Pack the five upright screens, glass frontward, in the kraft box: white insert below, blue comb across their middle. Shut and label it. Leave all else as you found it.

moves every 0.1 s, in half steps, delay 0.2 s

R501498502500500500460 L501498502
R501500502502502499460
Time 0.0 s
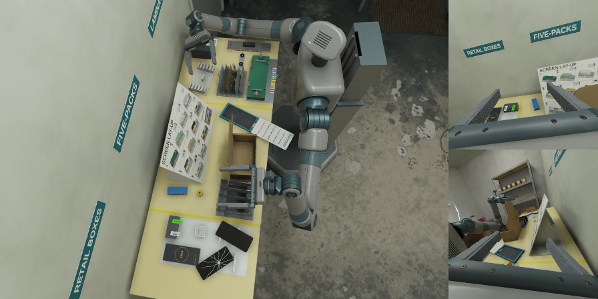C570 R449792459515518403410544494128e497833557 L471767308402520504506507600128e562832285

R501504502505506497460
R499508502507512496466
R499514504512520493500 L504496501
R496518507517526490500
R495522509520532487500
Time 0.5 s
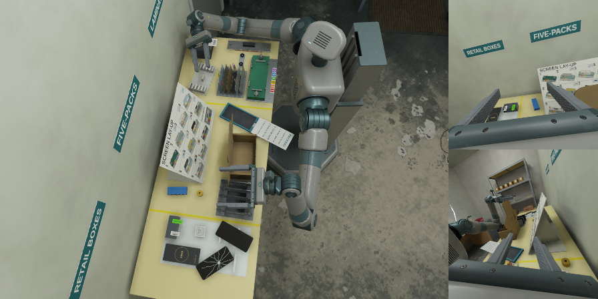C570 R448793459511521403411546499056e498832558 L471767308402520504506507600128e562832285

R495526509522534488500
R495528511525536486500
R495530511525538486500
R495530511527538485500
R495530511527538485500
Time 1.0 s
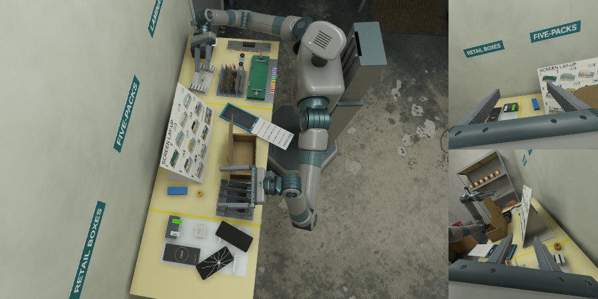C570 R447799461492535407418551527056e502828567 L472767308402520504506507600128e562832285

R494528513527536485500
R496530513525536484500
R496530513525538486500
R498530514525538486500
R498528516527538487500
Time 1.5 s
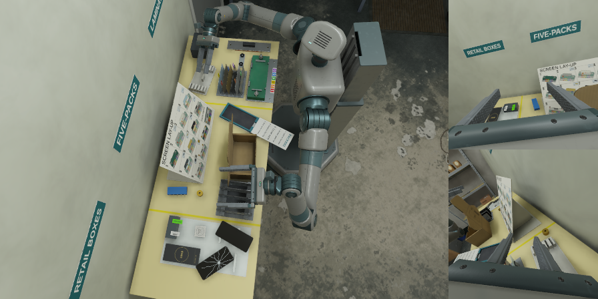C570 R446805463474554420435552556056e503819573 L472767308402520504506507600128e562832285

R498528516527538485500
R499528516527538485500
R499528516525538484500
R501526517525538484500
R501526519525538484500
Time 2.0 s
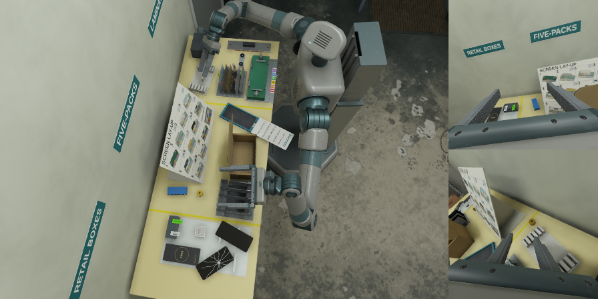C570 R445812465461571441459544580056e499811572 L471767308402520504506507600128e562831285

R501526517527538485500
R501526517527536487500
R503526518527536487500
R505526520527538485500e460460451
R505526518527538485500e463446456
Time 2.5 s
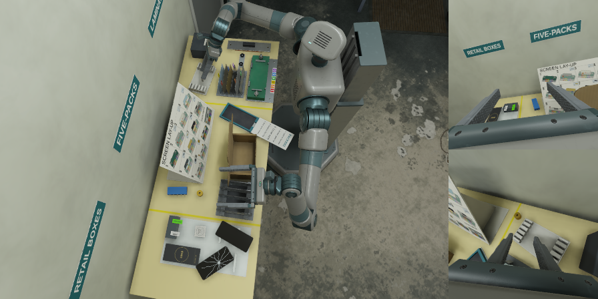C570 R445818468457584466487531594056e491804564 L471767308402520504506507600128e562831285

R505524518527538485500e466432459
R505522518527538487500e469432462
R505520518525536486500e472430459
R506518516522532488500e477436462 Le500502500
R506514514517526490500e485442473
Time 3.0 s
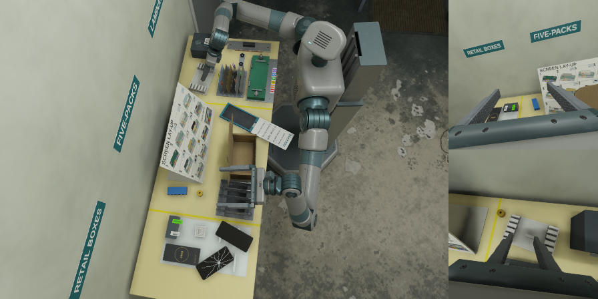C570 R445823472461592494515513598056e484793555 L472767308402520504506507600128e562831285

R505512512512518493500e491456481
R506508508508512494500e494468486
R503502505505506497500e498472493
R503500503e501472498
Re503474503
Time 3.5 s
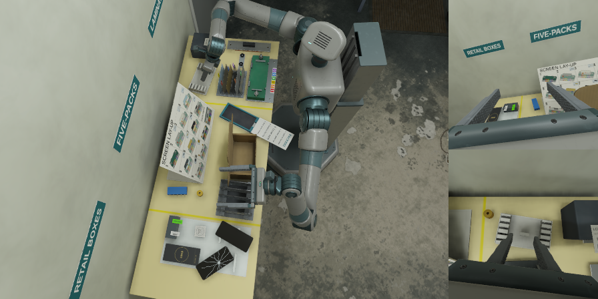C570 R446826474467594510531501595056e481782550 L471767308402520504506507600128e562831285

R501498502500500500500
hold
hold
R502498501
hold
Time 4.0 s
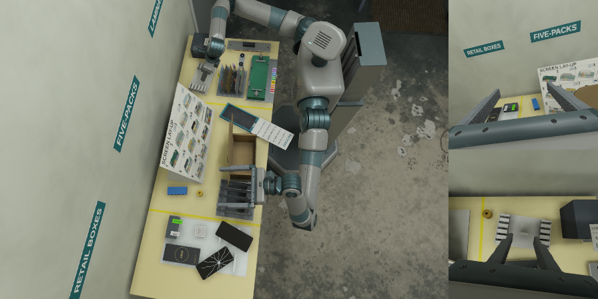C570 R446826474467594511531500595056e481777550 L472767308402520504506507600128e562831285

hold
hold
hold
R503498503
R503496503
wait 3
R499506504e501496502 L500494515499504498460
R496516505e502492501 L496490528499510496460
R490528507e505488505 L493482548498520493460
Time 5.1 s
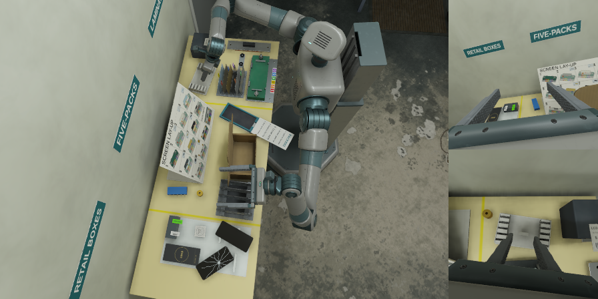C570 R446826474468594511531500595056e481777550 L472767308402520504506507600128e562831285

R485538508e503502505 L488478565496528491500
R483542508e502512507 L485472583496536486500
R485540508 L483468597496540484460
R490532507 L483464605495544482460
R495522505500500500469 L483464610495546482460
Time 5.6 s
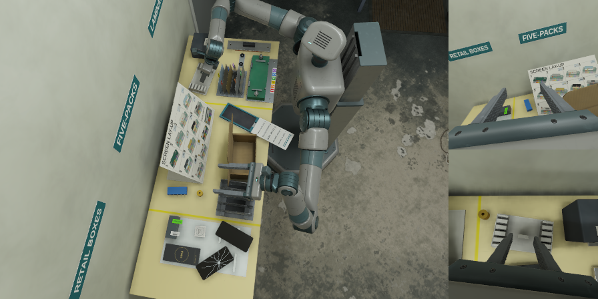C570 R444832475468594511531500595056e482776551 L469764317405526518520508598088e562822281

R497512503 L485464610495548482474
L485464610495548482500
L486462608497548482500
L487462604497546482500
L487464596498542485500
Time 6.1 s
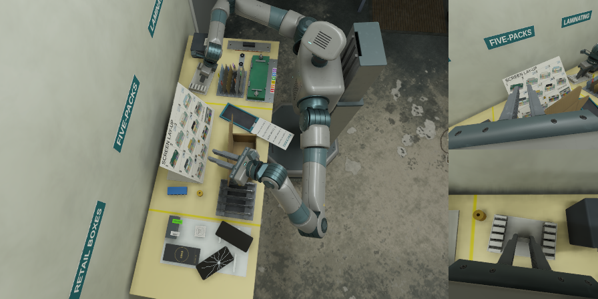C570 R442836476468594511531500595031e482778552 L465757339420539545551507586022e564794275

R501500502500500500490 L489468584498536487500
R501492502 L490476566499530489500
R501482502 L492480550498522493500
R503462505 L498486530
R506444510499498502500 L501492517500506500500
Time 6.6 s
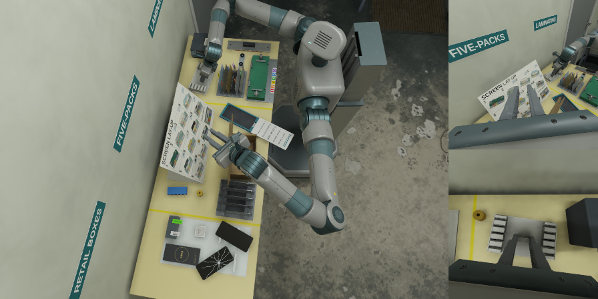C570 R442836476468594511531500595031e482778552 L462751357441549564574501568022e568759278

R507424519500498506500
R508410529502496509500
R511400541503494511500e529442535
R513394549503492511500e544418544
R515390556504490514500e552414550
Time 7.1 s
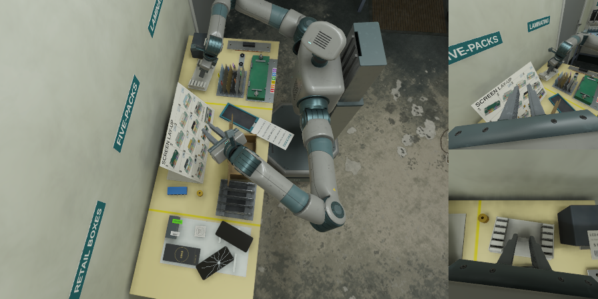C570 R443825478465593511530500595032e483772554 L462750361445550567578500563022e566753280

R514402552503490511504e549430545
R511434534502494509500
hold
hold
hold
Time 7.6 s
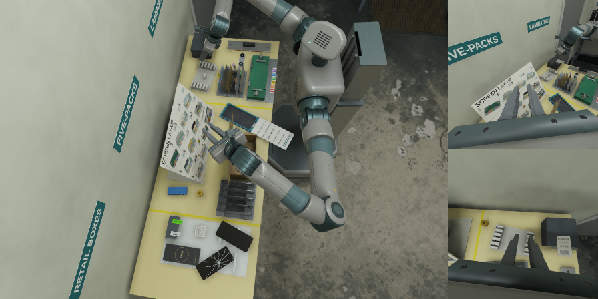C570 R445805488457590510524501597025e493758563 L462749361445550567578500563022e566753280

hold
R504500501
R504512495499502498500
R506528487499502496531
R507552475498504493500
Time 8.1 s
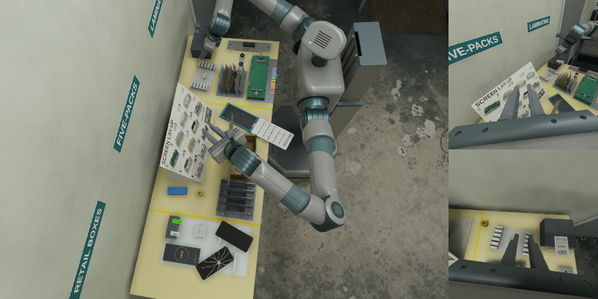C570 R445804488456589510524501597025e493757563 L462750361445550567578500563022e566753280

R510570465496506491500
R512584458497508489500
R512586458498508487500
R510572463497506489500
R510554474498504491500
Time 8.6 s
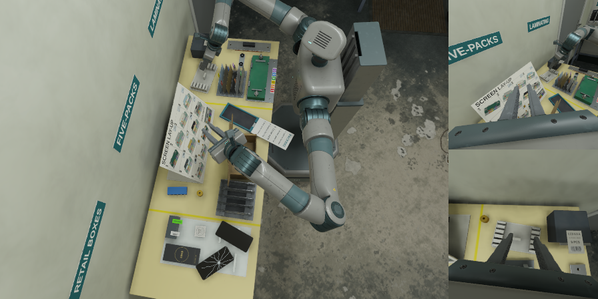C570 R447817482462592510528501596056e489762559 L462750361445550567577500563022e566753280

R507532483
hold
R503506497498500499500
hold
hold
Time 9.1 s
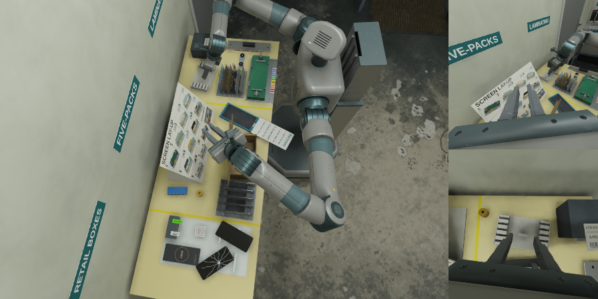C570 R448826477467594511530500595056e484768554 L462750361445550567577500563022e566753280

hold
R499506502
R497516503
R493528504e498512499
R488538505
R488542505
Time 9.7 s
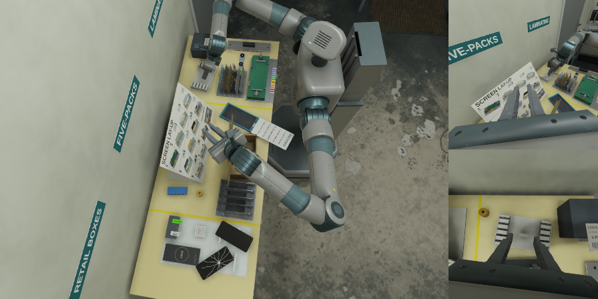C570 R447827477467594510530500595056e484769554 L462750361445550567577500563022e566753280

R488540505
R491530504
R493520504
R497512503
hold
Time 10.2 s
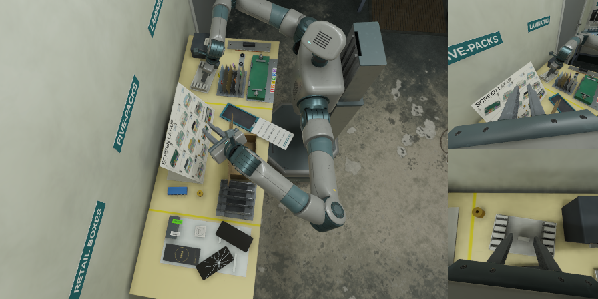C570 R445835478467594510530500595056e484773554 L462750361445550567577500563022e566753280

hold
R501498502500502500466
hold
R502498501
hold
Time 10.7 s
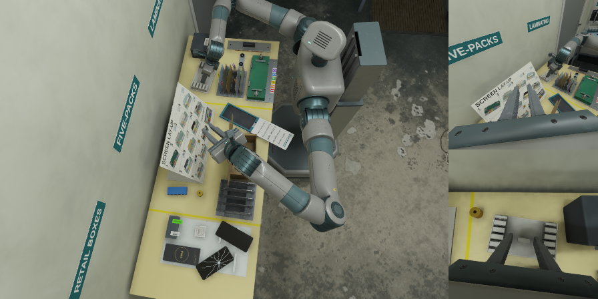C570 R444837478467594510531500595048e484775554 L462750361445550567577500563022e566753280

R502496501
R501490502
R501478502
R503462505499498502500
R505444505501498502500
R505424512501496504500
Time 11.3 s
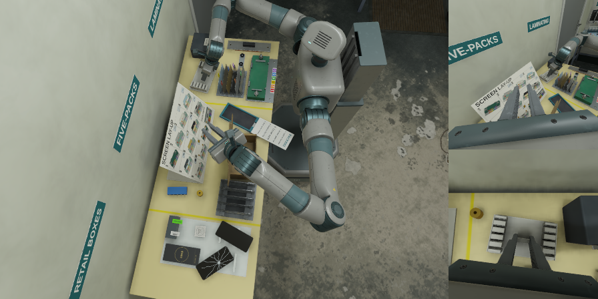C570 R444836478468594510531500595031e483774554 L462750361445550567577500563022e566753280

R506406516502496507500
R508394523502496509500e524436517
R508384529503494511500e529432521
R510382536503492511500
R511380541503492511500
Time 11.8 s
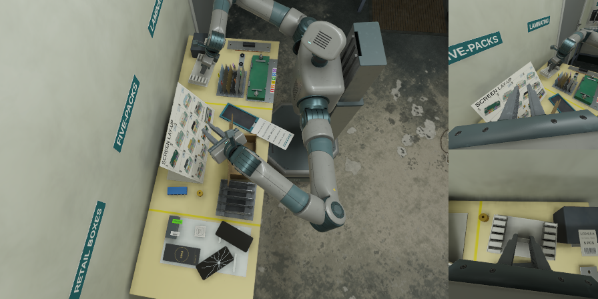C570 R445820480464593510529500596031e486765556 L462750361445550567578500563022e566753280

R511384549503492511500
R513388556502492513500e556438543
R513392564504492514500e569434551
R514396568504490516500e572444554
R514406566504490516500
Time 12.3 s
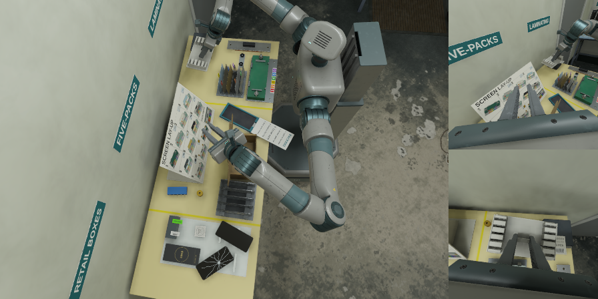C570 R446797489456589510523501597031e495753563 L462750361445550567578500563022e566753280

R512418562504490516500
R509436550504492514500
R506452537503494511500
R504470522
hold
